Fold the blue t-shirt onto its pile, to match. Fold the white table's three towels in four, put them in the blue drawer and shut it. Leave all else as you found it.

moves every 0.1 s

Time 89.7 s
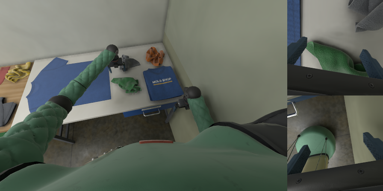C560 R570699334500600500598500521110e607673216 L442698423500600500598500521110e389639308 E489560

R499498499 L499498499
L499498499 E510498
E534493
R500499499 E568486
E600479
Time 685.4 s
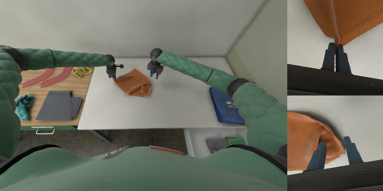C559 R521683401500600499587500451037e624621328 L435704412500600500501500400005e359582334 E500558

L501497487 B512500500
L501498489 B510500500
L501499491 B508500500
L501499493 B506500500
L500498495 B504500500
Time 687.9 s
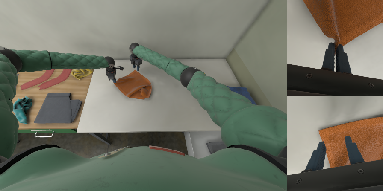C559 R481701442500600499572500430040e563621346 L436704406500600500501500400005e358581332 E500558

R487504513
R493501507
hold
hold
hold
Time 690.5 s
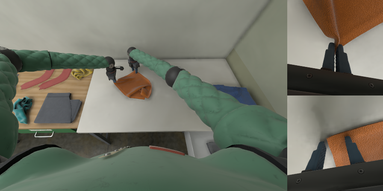C559 R478714445503600496569495428040e545619346 L437704406500600500501500400005e358581332 E500558

R503498496500500500486
R504499495
R503499495500500501490
R504499495500500501490
R504499496500500500495
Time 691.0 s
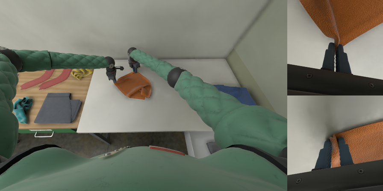C559 R479714444503600496569495428012e547621346 L437704406500600500501500400005e358581332 E500558

R504499496
R503500496501500500496
R504500496
R504500496
R504500495
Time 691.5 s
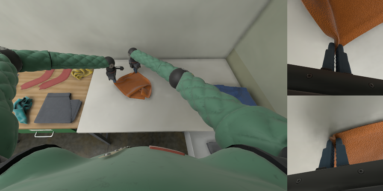C559 R480714443503600497569495428006e550622345 L437704406500600500501500400005e358581332 E500558

R504500495
hold
hold
hold
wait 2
R505492496500501500500 L503491499
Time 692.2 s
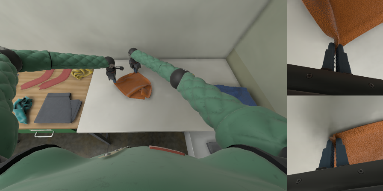C559 R481714443503600497569495428006e551622345 L436704406500600500501500400005e358581332 E500558

R508483495500503500500 L505482500
R512472494500505501500 L507472501
R514464492500506501500 L509466501
R516460492500506500500 L510463501e503486506
R515460492500506500500 L510463502e505487507
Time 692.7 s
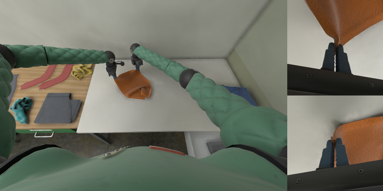C559 R486700440503600497563496423006e566623345 L440691407500600500501500400005e356575332 E500558

R515461493500506500500 L509463503e505487507
R515462493500506500500e516490505 L509465503e507489506
R515461493500507501500 L510464503e506489507
R516459494500507501500 L511463504e506487507
R517460493500507500500 L511463504
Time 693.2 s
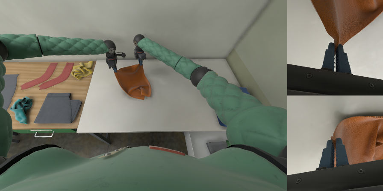C559 R494680437502600497554497416006e581619346 L444672410500600500501500400005e355566334 E500558

R517461493500506500500 L512463504
R516461494500506500500 L511464504
R516460495500507500500 L511463505
R515462495500507500500e508488504 L511464505e511488510
R517462495500507500500e509487505 L512464506e513487511
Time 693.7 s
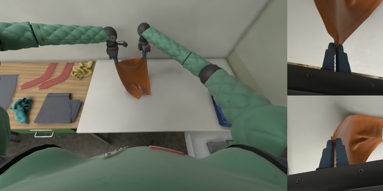C559 R502660434502600498543497410006e591615346 L450654413500600500501500400005e356558336 E500558

R518461495500507500500e508488504 L513464508e514488511
R519461496500508500500e507489504 L513465508
R518461497500508500500e506487505 L513464509
R517462498500508500500e507485505 L513465509
R518462499500508500500e512475508 L513465511
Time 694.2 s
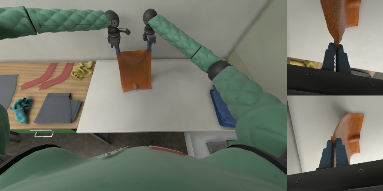C559 R510640433501600498530498405006e599609347 L456636418500600500501500400005e360550339 E500558

R519461499501508500500e518464511 L513465512
R521461499501508501500e520462510 L514464513
R520461498500508501500e517463508 L515465512
R520462498500509501500e514466507 L515466514
R520462499500509500500e513465506 L514467514
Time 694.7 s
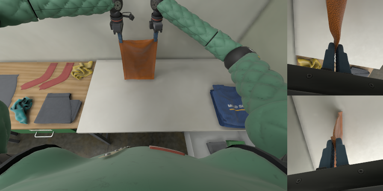C559 R520621433500600499515499401006e612591349 L462618425500600500501500400005e366542343 E500558

R520462500500509500500e512464506 L514466516
R519463501500508500500e507474504 L515467515
R516469501500507500500e503485502 L512473513
R511478500500505501500e501485503 L509480509
R506488499500503500500e499488503 L504489504
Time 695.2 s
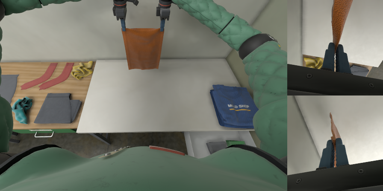C559 R528605434500600499502499400006e620577350 L468604433500600500501500400005e374536347 E500558

R502494499
L500499499
hold
hold
hold
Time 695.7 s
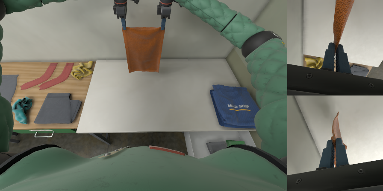C559 R529604434500600499501499400006e621576350 L469603433500600500501500400005e374536347 E500558

R501499498
L501498498
hold
hold
hold
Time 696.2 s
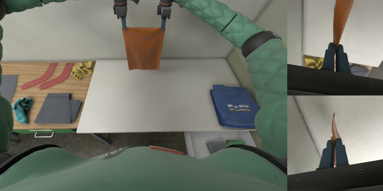C559 R529604434500600499501499400006e621576350 L469603433500600500501500400005e374536347 E500558

L500499498
R500500496501500500500 L500501496
R500506492503500500500 L500507492502500500500
R499513486504500500500 L500514487504500500500
R499521480506500500500 L499521480506500500500
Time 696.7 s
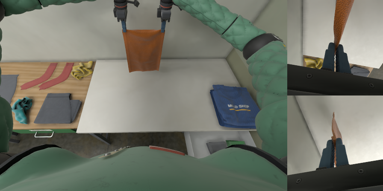C559 R529607431500600502501502400006e623578348 L469607430500600503501503400005e372537346 E500558

R499525476507500500500 L498525476507500500500
R499527474508500500495 L498527475507500500500e490514495
R498527474508500501500 L499529474507500500500e492514496
R499528474507500501500 L500529474508501500500e491515495
R500527474507500500500e511516487 L500528474507501500500e493516496
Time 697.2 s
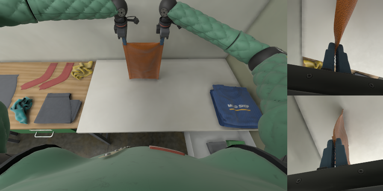C559 R529622419499599516501516401004e633587340 L468622419500599516500516401005e364542342 E500558

R500528473507500500500e510515487 L500528473506500500500
R500526473507500500500e510515486 L500526473506500500500
R500528472506500500500e509518486 L499528472507500500500
R500527472506500500500e508518486 L500526472507500500500
R500526472507500500500e508517486 L500526471506500500500
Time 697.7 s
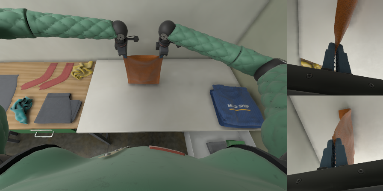C559 R529637405500596528501528404004e640595331 L468637405500596528500528404005e358549338 E500558

R499526473507500500500e508516486 L500526473506500500500
R500526473507500500500 L500526473506500500500
R500526473507500500500 L500526472506500500500
R500526472506500500500 L500525472507500500500
R500526472506500500500 L500526472507500500500
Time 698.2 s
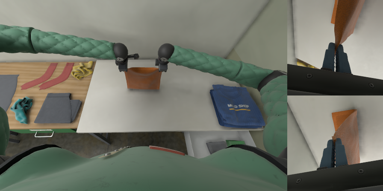C559 R529652392500592539501539408004e646604323 L468651391500592538500538408005e354559335 E500558

R500526473507500500500e501533477 L500526472506500500500
R499528472507500500500e498546469 L499527472506500500500
R500528472507500500500e496550464 L500527473506500500500
R500527474507500500500e494548461 L500527473507500500500
R500528474507500500500e493548458 L500528473507500500500
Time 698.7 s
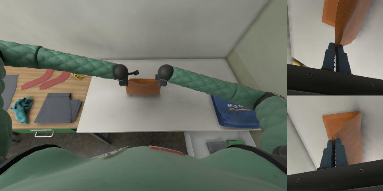C559 R529666378499587549501549413004e646625306 L468666378500587549500549413005e353571333 E500558

R499527474507500500500e492545456 L500527474506500500500
R500528474507500500500e491543454 L500528474506500500500
R500528474507500500500e490540451 L500527474506500500500
R500527474507501500500e489538449 L500527473506500500500
R500526473507500500500e487536447 L500526473507500500500
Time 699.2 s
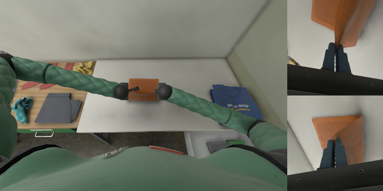C559 R529681365499581558500558419004e643646281 L469681365500582558500558418005e354585330 E500558

R500527472507500500500e486534443 L499527471507500500500
R500525472507500500500e485530442 L500525471506500500500
R499524471507500500500e483527440 L500524471506500500500
R500524470507500500500e482524438 L500524470506500500500
R500523468506500500500e485517443 L500523469505500500500
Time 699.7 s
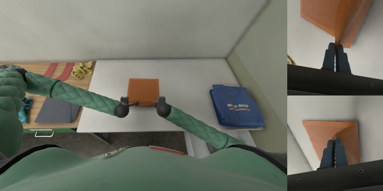C559 R529695351499574567500567426004e636661249 L468695350500575567500567425005e356600326 E500558

R500522467505501500500e485513444 L500522467505500500500
R500520468505501500500e489508452 L500520468504500500500
R500521466505500500500e491505454 L500520466504500500500
R501520466505500499500e489503450 L500519466504500500500e508523491
R501517468504500500500e486502451 L500517467504500500500e506523488
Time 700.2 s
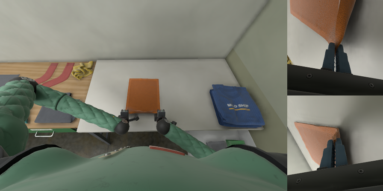C559 R529707335499569573500573431004e631665221 L468706333500569572500572431005e360613321 E500558

R500512474503500500500e485502458 L500512475503500500500e499523481
R500508482e486502468 L499508483502500500500e494521478
R500503492502500500500e490502484 L500503492e496511487
R500500498
hold
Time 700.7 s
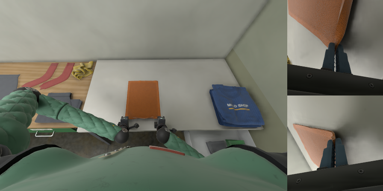C558 R529711328499566575500575434004e627666207 L469710327500567574500574433005e359621315 E500558

hold
hold
hold
R500492502499500500500 L500493501499500500500
R500485505497500500500 L500486505497500500500
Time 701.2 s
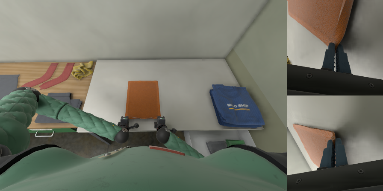C558 R529710328499567574500574433004e627666207 L469709327500568574500574432005e358621315 E500558

R500478510495500500500e499504521 L500478511495500500500
R501474514494500500500e499505526 L500474513494500500500
R501470517493501500500e497507530 L500471516493500500500
R500471517493501500500e494508531 L501472517493500500500
R500472518492500500500 L501472518493500501500
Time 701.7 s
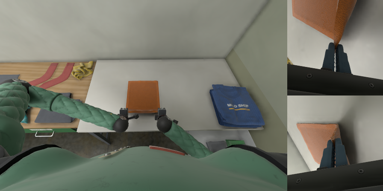C558 R529697335500575566500566425004e626668219 L469697334500576566500566424005e354610318 E500558

R500472519492500500500 L500472519493500501500
R500474520492500500500 L500474521492500500500e495472511
R501475522491500499500 L501475522491499500500e496471513
R501476523489500500500 L501476523490499500500e497470513
R500477523489500500500 L501477523490500500500
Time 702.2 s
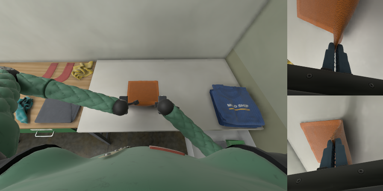C558 R529684346500585553500553415004e620672237 L469684345499585553501553415005e351596324 E500558

R501477524489500500500e483505546 L501477524489500500500
R501478524489500500500e483503547 L501478524489500500500
R501480525489500500500e481502546 L501480525490500500500
R500482526489500500500e479501545 L501482526490500500500
R501485527489500500500e479499545 L501484528489500500500
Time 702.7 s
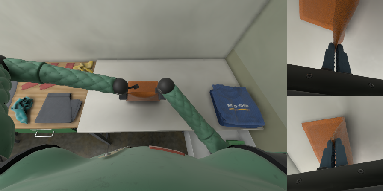C559 R529674359500593536501536407004e611674258 L469674358500593536501536407005e351582328 E500558

R501489528488500500500e479497544 L501489529488500500500
R501496529488501500500e479496541 L501496529488500500500
R501502530488501500500 L501501530488500500500
R501509528488500500500 L501509528488500500500
R501513526489500500500 L501513527489500500500
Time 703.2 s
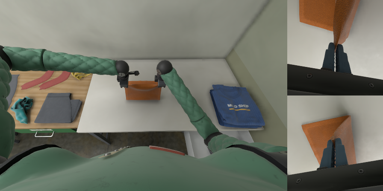C559 R529674375500599515500515401004e600672277 L469673374500599515501515401005e355576333 E500558

R501517525490500500500 L500517526490500500500
R501519524490500500500e496488531 L501519525490500500500
R501520522490500501500e510481537 L501520522490500500500
R503521523490500501500e516476540 L501521522490500500500
R502522523490500501500e513474541 L502521522490500500500
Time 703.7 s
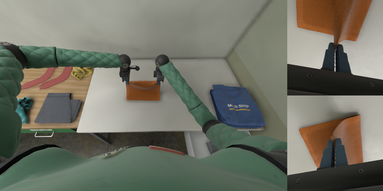C559 R529684388500600496500496400004e601665292 L469684387500600496501496400005e363581338 E500558

R501521522490500500500e510472541 L501520523491500501500
R500521522491500500500e507471541 L501521523491500501500
R501521521491500501500e503473538 L501522521492500500500
R501521521491500501500e491480532 L500523520492500500500
R501522520492500501500e479488526 L500522520492500500500
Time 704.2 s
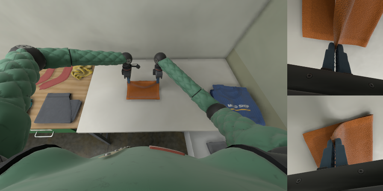C559 R529697399500598479500479402004e604652309 L468697399500598479501479402005e375588343 E500558

R500523519492500500500e472492524 L501524520492500500500
R501523518492500500500e471492524 L500524518492500500500
R500519515493500500500e473492522 L500519514493500500500
R500514509495500500500e479492517 L500513510496500500500
R500506504 L501506505498500500500
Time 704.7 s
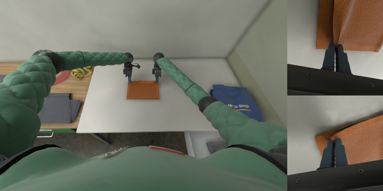C559 R528708408500594466500466406004e594649317 L469708408500594466500466406005e388596346 E500558

hold
R501498498
hold
hold
R500499500
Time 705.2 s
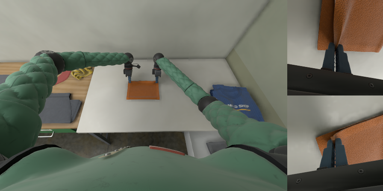C559 R529709409500594466501466406004e594649318 L468709408500594466500466406005e389597347 E500558

R500499500 L500499500
R500499501499500500500 L500499501
R500499503 L500499502499500501500
R500500505498500500500 L500500504498500501500
R500500506497500500500 L501500506498500500500
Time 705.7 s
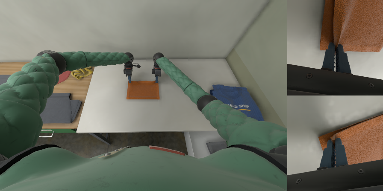C559 R528709410500593464500464407004e592648319 L468709410500593464501464407005e391597347 E500558

R500500505 L500500505
R500499503 L500500503499500500500
hold
hold
hold
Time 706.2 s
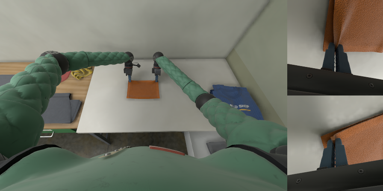C559 R528710412500593463500463407004e590647321 L468710411500593463501463407005e393598347 E500558

R500499499499500500500
hold
hold
hold
R501498499500500500510 L500498499500500500508
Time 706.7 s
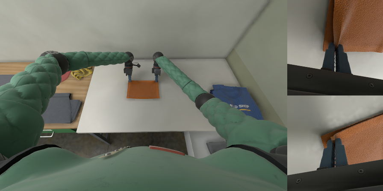C559 R528710412500593462500462407004e590647321 L468710411500593463501463407005e393598347 E500558

hold
hold
R500498499500500500497
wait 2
R501499498500500500509
hold
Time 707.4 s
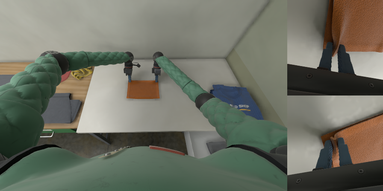C559 R528710412500593462500462407014e590647321 L468710412500593463501463407013e393598347 E500558

hold
hold
R500498499500500500511 L500498499500500500511
hold
hold
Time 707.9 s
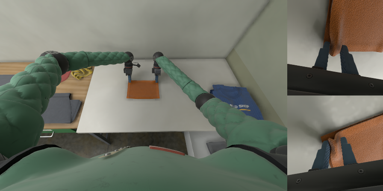C559 R528710412500593462500462407024e590647321 L468710412500593463501463407024e393598347 E500558

R500499499
hold
hold
R501490504504500500503 L501490504503500501500
R502481509507499500504 L501482509507499501504
R504475511510497500500 L502476511510497501500e499486505
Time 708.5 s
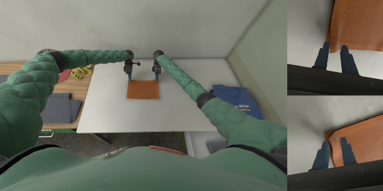C559 R529705414501595468501468405024e592646321 L468705414500595469502469405024e391596348 E500558

R505477507512494499506 L502477508510495502506
R507480501511489499500 L504479505508492503500
R509485494509486499507 L506484501505489504500
R511487489508484498500 L509486500504487504500
R513489485508485498500 L511488499504487504503
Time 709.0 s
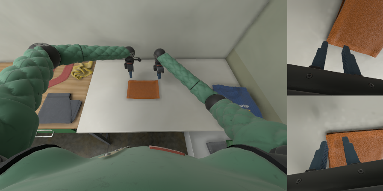C559 R533697413508599487523486404031e603645318 L471697416498598480521481404033e388589349 E500558

R514489482508485498500 L512489499504487504500
R514490480508485498503e528495490 L513490499504488504500
R513490479508485498500e529494490 L515491498504488504500e517498508
R513492476508484498500 L516492499504487504503e518497508
R512493476508484498500 L517492498504487504500
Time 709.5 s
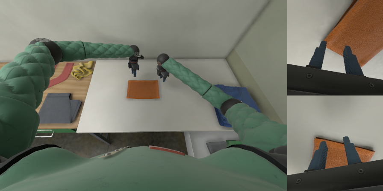C559 R540693403513599506549499413034e621642310 L479693417495599486544490411036e390585351 E500558

R510494477508485498504 L517494498503487504500
R508495478508485498500 L517495498504487504500
R506496479507485498500 L517496498504487504503
R504497481507484498500 L518497498504487504500
R501498483507484498500 L518498498503486504500
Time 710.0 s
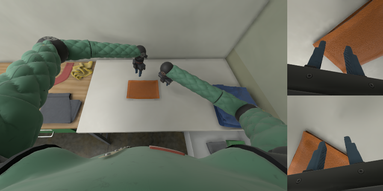C559 R543691393512597523571508430038e635639301 L488691416490599491564500423039e397585354 E500558

R498499486507485498500 L518499497503485503500
R496500486506486498503 L520500497503484502500e524507505
R495501486505486499500 L521502497502483502500e527508505
R494503486505485499503 L523503496502482502503e528510504
R493504486505485499500 L525504496502482502500e529512503
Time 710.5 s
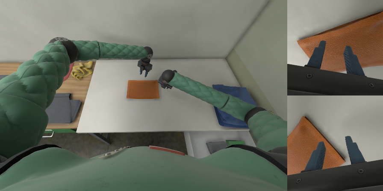C559 R541692386506593536587512453042e642637296 L499693415488599491584506447042e407587357 E500558

R491505487505486499500 L526505496502483501505e529514502
R489506487505485499500 L527507495503483501500e531514502
R488508487505485498500 L527508495503483502500e534514502
R487509488505486498500 L529508495502483502500e536514501
R486510488505486499503 L530510495502483501500
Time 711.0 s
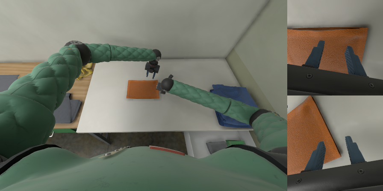C559 R536697380498589545597513479042e645636293 L515697414488599491597510476044e420592358 E500558

R485511489506486499500e501499500 L531511494502483501500
R484512489505486499504 L531512494503483502503
R485510491504488499500 L526509496502486502500
R488507493503491499500 L519507497502490501500
L509503497
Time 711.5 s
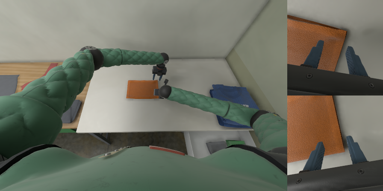C559 R529703375490586550599512500046e645636291 L528703412487599491599513500047e433598357 E500558

R497500498501498500500
hold
hold
hold
hold
hold
